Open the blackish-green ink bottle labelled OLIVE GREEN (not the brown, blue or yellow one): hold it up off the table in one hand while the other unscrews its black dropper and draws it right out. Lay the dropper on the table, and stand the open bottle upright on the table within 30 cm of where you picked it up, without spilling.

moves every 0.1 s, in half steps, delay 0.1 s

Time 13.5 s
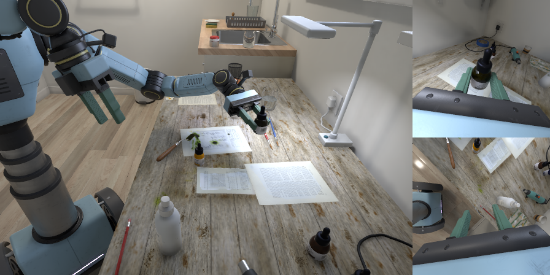C534 R452566359534594499584469455050e367511325 L539591397547530417412504452040e447593476

L400502448499508490500
L400500448499508490500
L400500448500506488500
L400502446502506488500
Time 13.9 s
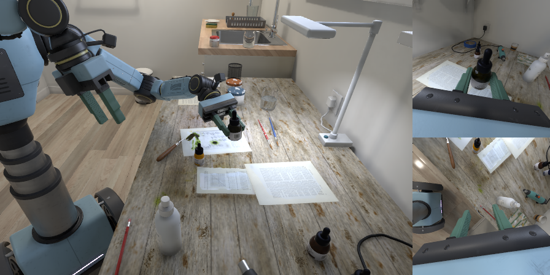C534 R452566359534594499584469455050e367511325 L518591386545526414411512457040e438600480

L402502448501508490500
L400502448499508490500e453548475
L400502448499506490500e433568446
L402502448502506488500e426566435
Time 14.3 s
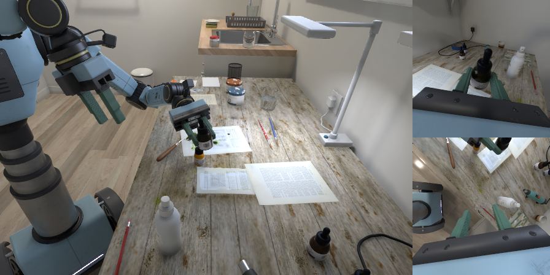C534 R452567359534594499584469455050e367511325 L496592375543523413410519461040e427611474

L404502448502506488500e424556437
R500502500500502500500 L402504450499506490500e423546441
R504512501506514499500 L404502450499506490500
R508524499510526499500 L413500454499506490500
